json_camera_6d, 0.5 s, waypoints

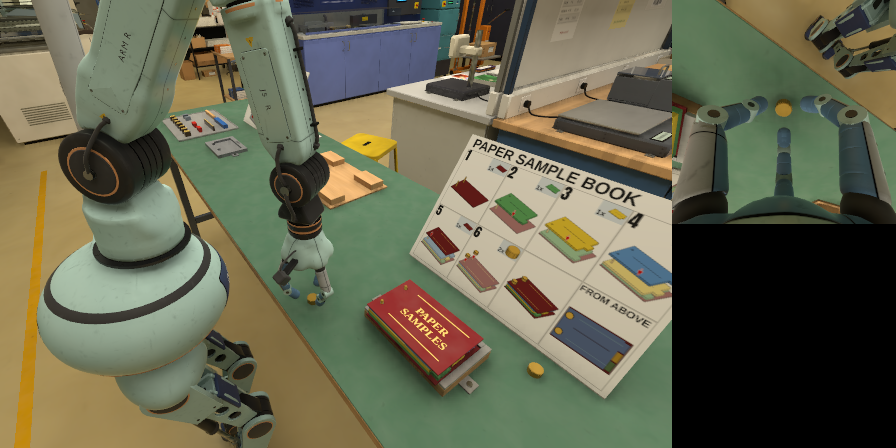R -50 133 667, 2 82 57, -60 -45 66, 43, tips 0 -30 146, 26 15 146, -25 15 147. Base. Camera 527, -2 -82 -58
{"arm": {"position": [-0.050, 0.133, 0.667], "rotation": [-0.796, 0.362, -0.485, -0.605, -0.445, 0.660], "gripper": 0.043, "thumb": [0.000, -0.030, 0.146], "index": [0.026, 0.015, 0.146], "middle": [-0.025, 0.015, 0.147]}, "base": [0.000, 0.000, 0.000]}

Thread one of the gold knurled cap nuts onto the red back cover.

{"arm": {"position": [-0.048, 0.148, 0.679], "rotation": [-0.796, 0.362, -0.484, -0.604, -0.445, 0.661], "gripper": 0.044, "thumb": [0.000, -0.030, 0.146], "index": [0.026, 0.015, 0.146], "middle": [-0.026, 0.015, 0.146]}, "base": [0.000, 0.000, 0.000]}
